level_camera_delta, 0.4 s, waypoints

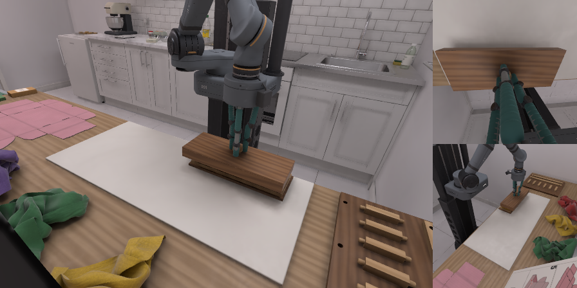R 75 333 558, 0 100 1, -97 0 -23, 27. Camera 437, 2 50 86, 100 -4 0

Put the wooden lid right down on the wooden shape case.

R504505497499500499492
